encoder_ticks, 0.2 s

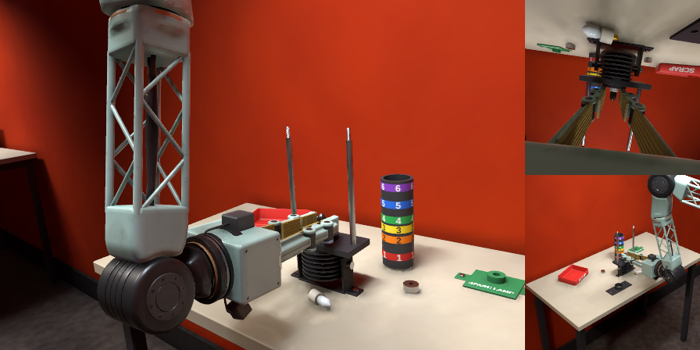R joints -23 71 125 -156 99 6, 866 216 117, 100 0 -9, 0 100 0, 34. Torso joints 153. Camera 296 -209 378, 70 67 -22, 67 -73 -9
1781,2855,3468,273,3180,2121,34,153

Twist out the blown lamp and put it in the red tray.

1784,2856,3469,265,3184,2120,0,153
